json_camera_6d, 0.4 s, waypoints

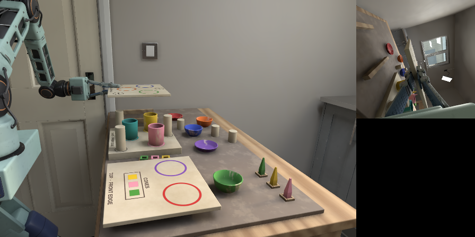R -274 -130 1020, 100 -1 5, 1 -96 -30, 10. Base. Camera 366, 2 -95 -30
{"arm": {"position": [-0.274, -0.130, 1.020], "rotation": [-0.047, -0.296, 0.954, 0.009, -0.955, -0.296], "gripper": 0.010}, "base": [0.000, 0.000, 0.000]}

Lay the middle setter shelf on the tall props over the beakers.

{"arm": {"position": [-0.240, -0.156, 0.877], "rotation": [-0.034, -0.291, 0.956, -0.027, -0.956, -0.292], "gripper": 0.000}, "base": [0.000, 0.000, 0.000]}
